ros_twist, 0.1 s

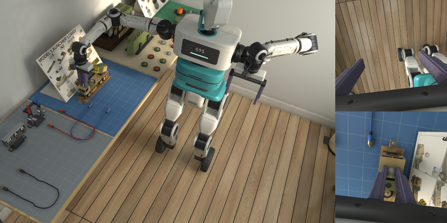R 372 -597 885, 1 -1 -100, -1 -100 1, 19. L 339 282 1183, 0 0 -100, 0 -100 0, 128. Base. Camera 1469 315 2191, -64 -22 -74, -41 91 9

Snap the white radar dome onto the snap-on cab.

right_twist: {linear: {x: 0.000, y: 0.000, z: 0.015}, angular: {x: 0.00, y: 0.00, z: 0.00}}
right_gripper: {position: 0.010}
left_twist: {linear: {x: 0.000, y: 0.000, z: 0.000}, angular: {x: 0.00, y: 0.00, z: 0.00}}
left_gripper: {position: 0.128}
cmd_vel: {linear: {x: 0.000, y: 0.000}, angular: {z: 0.00}}
